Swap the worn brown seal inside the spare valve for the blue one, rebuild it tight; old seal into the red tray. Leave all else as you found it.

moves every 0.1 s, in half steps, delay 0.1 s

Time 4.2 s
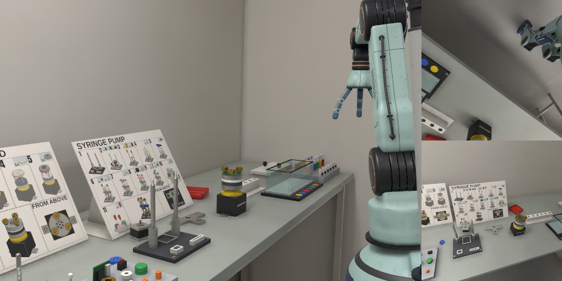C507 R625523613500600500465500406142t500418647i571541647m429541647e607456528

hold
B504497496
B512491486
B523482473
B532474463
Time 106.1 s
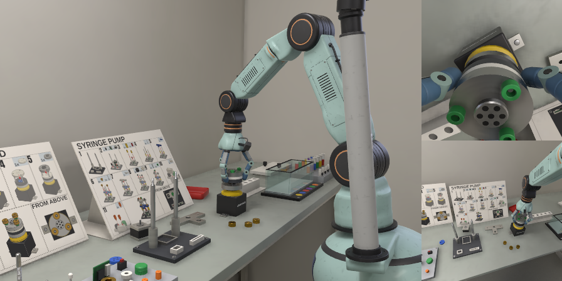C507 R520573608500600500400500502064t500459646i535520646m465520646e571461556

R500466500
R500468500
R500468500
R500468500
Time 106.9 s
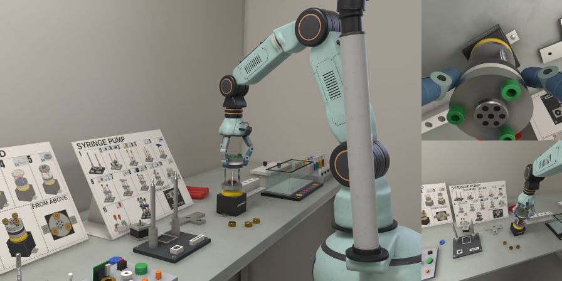C507 R520563608500600500400500502064t500459646i535520646m465520646e574459553

hold
R517496504
R538494511
R562492517i482489494m518488494
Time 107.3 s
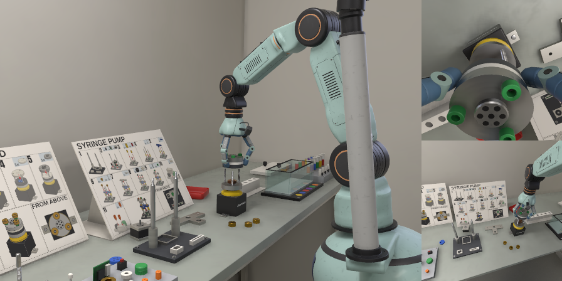C507 R522563609500600500400500502064t500460646i535520646m465520646e576459552

R582492523
R593494526
R598498527
R596516527
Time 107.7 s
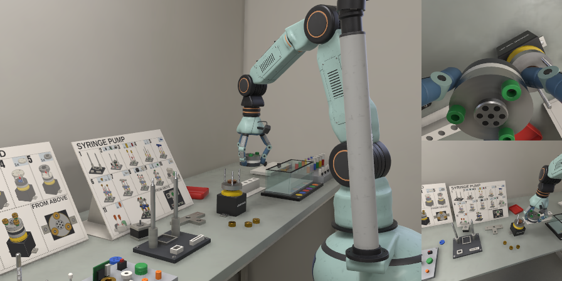C507 R540562614499600500400499502064t500459646i534520646m465519646e582457549

R589536525
R560564518
R532586511
R512600505
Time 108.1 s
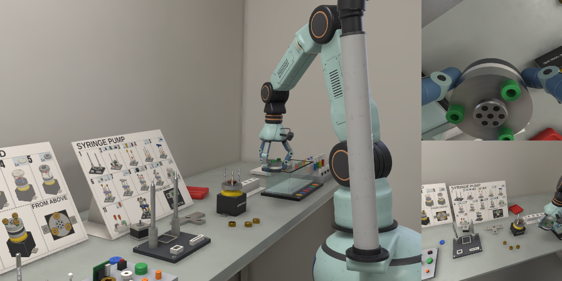C507 R556573619499600500400499502064t500459646i534520646m465519646e582458556

R502600501i483488494
R500590498
R500574498
R500556498
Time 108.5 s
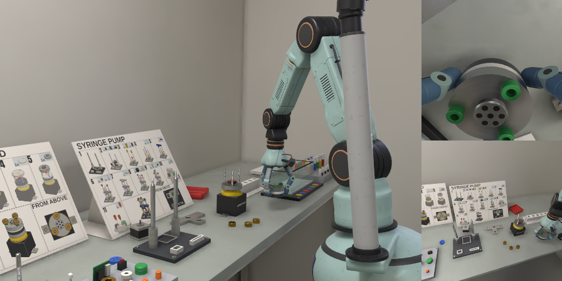C507 R557594619500600500400500502064t500459646i535520646m465519646e576464569

R500538498
R500516500
R500502500
hold
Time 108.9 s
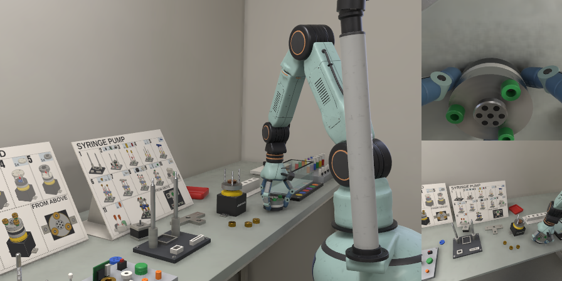C507 R557602619500600500400500502064t500459646i535520646m465519646e574467573

hold
R500498500
R500500500
R500502500
R500504500
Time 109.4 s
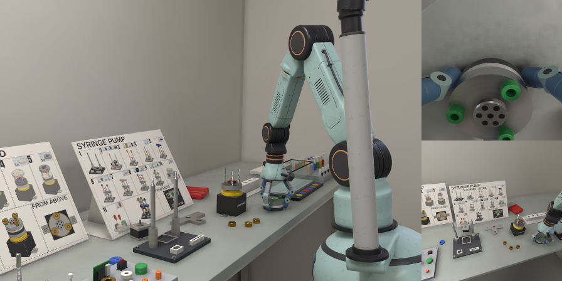C507 R557602619500600500400500502064t500459646i535520646m465519646e573467573

R500504500
R500496500
hold
hold
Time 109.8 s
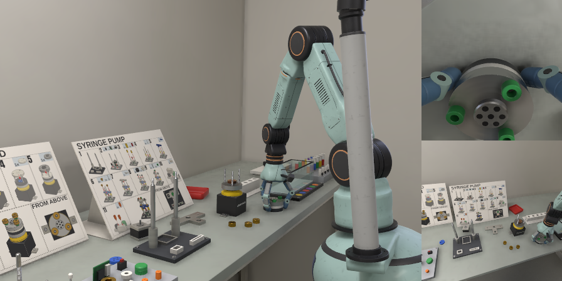C507 R557603619500600500400500502064t500459646i535519646m465519646e573467573

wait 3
R500500498t500512497i486490496m515492496
Rt500505499i495496499m506497499
Rt500499500i501500500m499500500
Rt500497500i503502500m498501500
Rt500496500i504502500m496502500
R502500500t500491500i509505500m492506500
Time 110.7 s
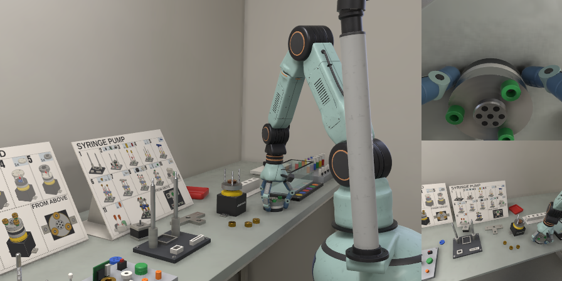C507 R557603619500600500400500502069t500456646i537521646m463520646e573467573

Rt500493500i507505500m492506500
R500500500i505503500m495504500
hold
hold
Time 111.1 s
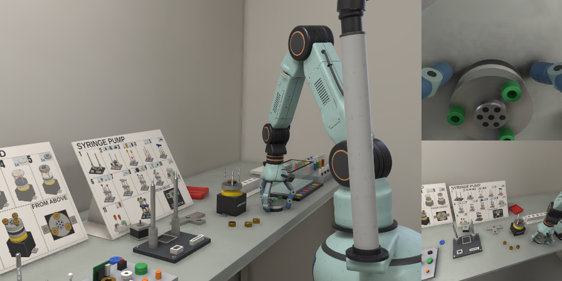C507 R557603619500600500400500502086t500449646i544525646m455526646e573467573

hold
hold
R500484500
R500464500
R500442500
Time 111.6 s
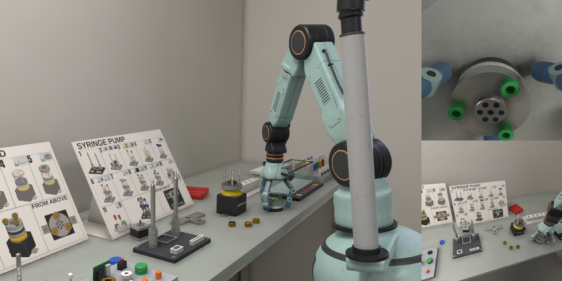C507 R557599619500600500400500502086t500449646i544525646m455526646e575466571

R500426500
R501418498
R501416498500502500500t500506500i494497500m505497500
R500412500500510500500t500512500i489494500m511494500
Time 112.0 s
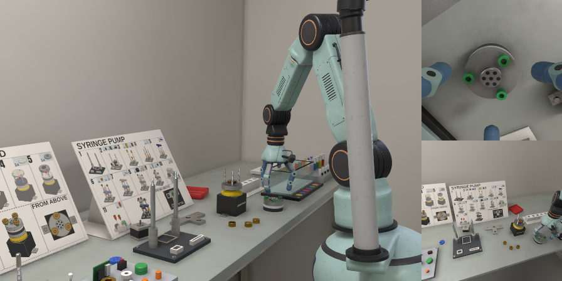C507 R557582619500600501400500502084t500450646i543525646m456525646e580459559

R496410499500518500500t500512500
R483412496498524500500t500511500i490494500m510494500
R464424488498528499500t500511500i490494500m510494500
R438450483498530499500t500510500i491495500m510494500
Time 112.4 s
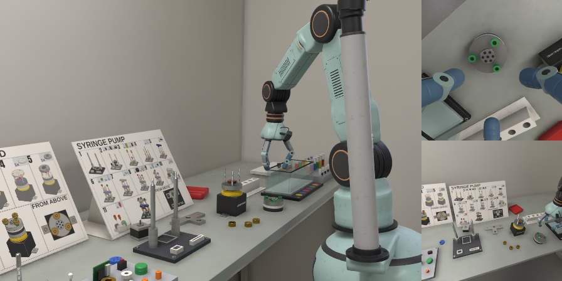C507 R553563618500600501402500520054t500466646i530517646m469518646e584456549

R418476477500528500500t500503499i495497499m505497499
R412492477500524502500t500503500i497498500m503498500
R411500475499522502500t500504499i495497498m505497498
R411504475498522500500t500510498i488493496m512493496
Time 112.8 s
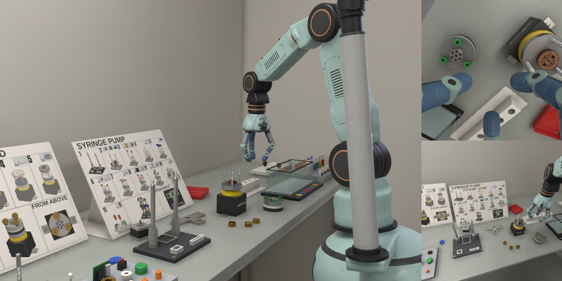C507 R535560612500600501408500538040t500472646i524514646m475514646e581457549

R414506476498522500500t500501500i497499500m503499500
R435512481499518502500t500505499i493496498m507496498
R460518487500514502500t500495502i506504503m494503503
R482512494
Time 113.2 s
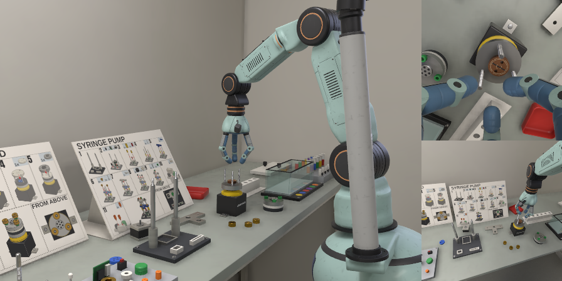C507 R520562608501600500414500551027t500476645i518510644m482510644e574459552

hold
hold
Rm499501500
hold
hold
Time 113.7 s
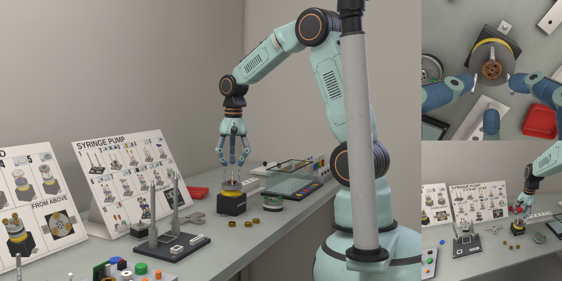C507 R520562608500600500414500551039t500472647i524514647m476514647e574459553

R500520500
R498542500
R499554502498500500500
R499554502
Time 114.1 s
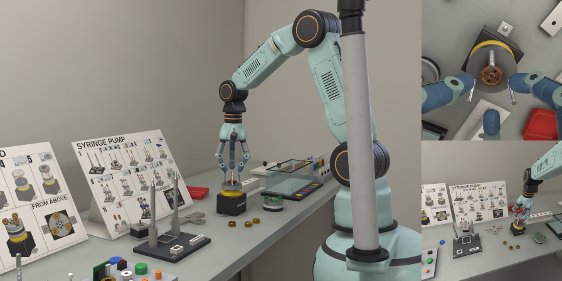C507 R520570608500600500414500551040t500472647i524514647m476514647e571461555

R500546500
R500534500
R500518500
hold
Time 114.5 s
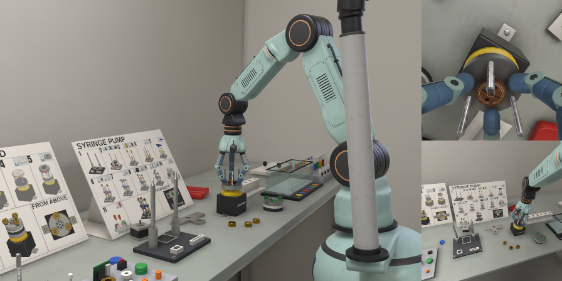C507 R519578608500600500414500551040t500472647i524514647m476514647e568463558

hold
Rt500505500i495497500m504498500
hold
Rt500505500i495497500m504497500
Rt500505500i495497500m504497500
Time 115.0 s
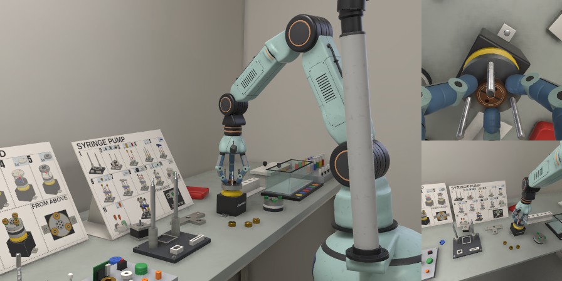C507 R519578608500600500414500551030t500477647i519511647m479512647e569463558

Rt500505500i495497500m504497500
Rt500501499i498499499m501500499
Rt500504498i494496497m505497498
Rt500508496i490494494m510495495
Rt500510496i488493494m512493495
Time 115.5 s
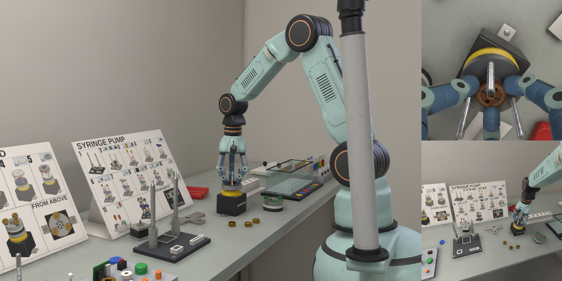C507 R519577608500600500414500551027t500478647i518511647m481511647e569463558

hold
Ri489494495
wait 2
R500490500
R500478500
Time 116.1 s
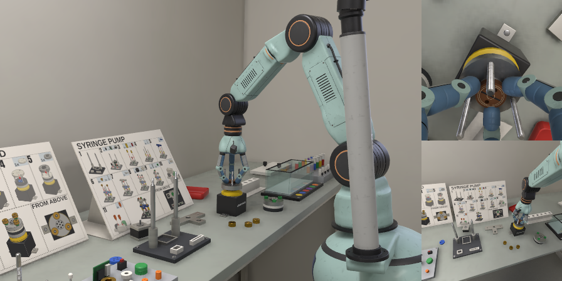C507 R520577608500600500414500551026t500479646i517510646m481511646e569462558

R502460500
R502446500
R502444500
R500452500
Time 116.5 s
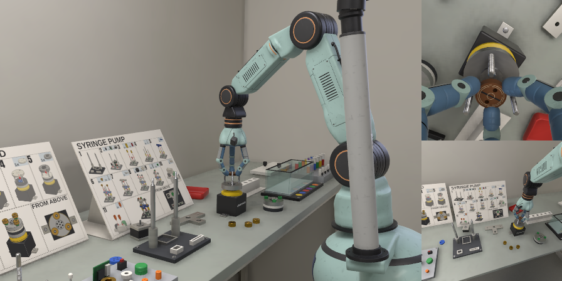C507 R520568608500600500414500551026t500479646i517510646m481511647e573460554

R500472500
hold
hold
hold
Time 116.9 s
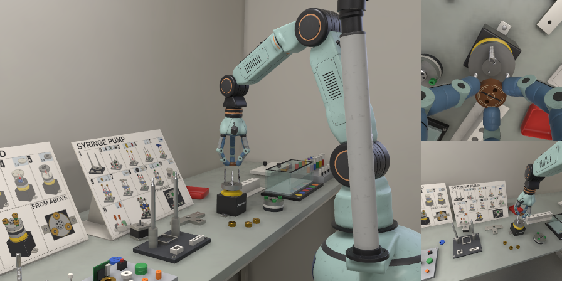C507 R520563608500600500414500551026t500479646i517510646m481511647e574459553

hold
R497480505500494500500
R493464514500484500500
R484468541500476500500
R471486571500472500500
